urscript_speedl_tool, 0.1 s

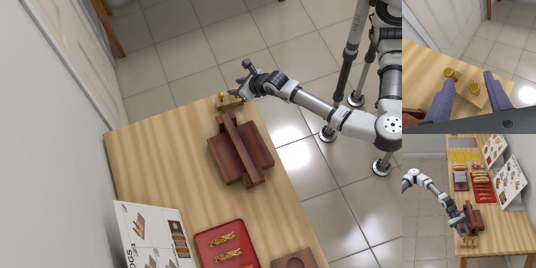R -71 1343 875, -61 66 43, 58 0 81, 42. Base. Camera 1456, -13 88 46, 99 14 0

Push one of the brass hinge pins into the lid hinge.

speedl(in_tool([0.000, 0.000, 0.000, 0.00, 0.00, 0.00]), a=5)
rq_move(157)
set_base([0.000, 0.000, 0.00])
